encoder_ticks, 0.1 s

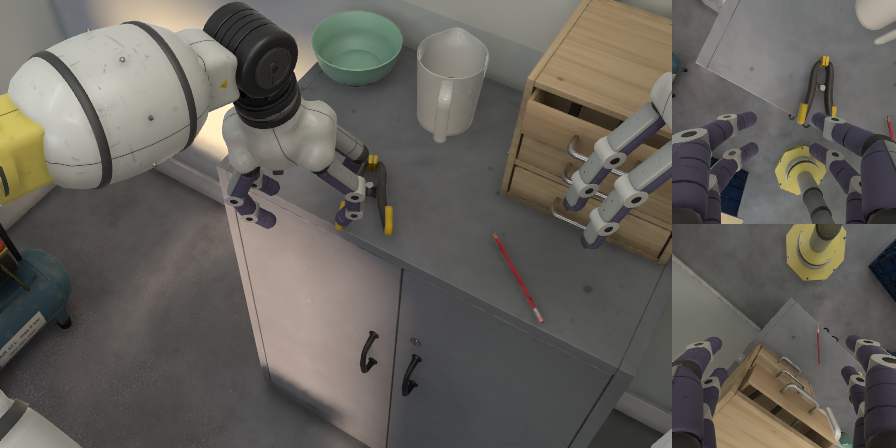R joints 131 7 -104 70 -50 97 122, 675 0 249, 0 0 -100, -46 89 0, 202, tips 29 -117 235, 29 116 235, -29 116 235, -29 -116 235. L joints -24 131 29 104 -55 68 -47, 672 490 89, 17 -9 -98, 21 -97 13, 91, tips 29 58 235, 29 -58 235, -29 -58 235, -29 58 235. Torso joints 463. Camera 1 220 985, 57 19 -80, 29 -96 -2
3540,2131,862,2839,1480,3156,3442,202,29,-117,235,29,116,235,-29,116,235,-29,-116,235,1777,3538,2374,3236,1423,2827,1514,91,29,58,235,29,-58,235,-29,-58,235,-29,58,235,463

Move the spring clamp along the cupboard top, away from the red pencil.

3539,2133,862,2841,1481,3153,3442,202,29,-117,235,29,116,235,-29,116,235,-29,-116,235,1702,3610,2410,3160,1460,2838,1485,91,29,58,235,29,-59,235,-29,-59,235,-29,59,235,463
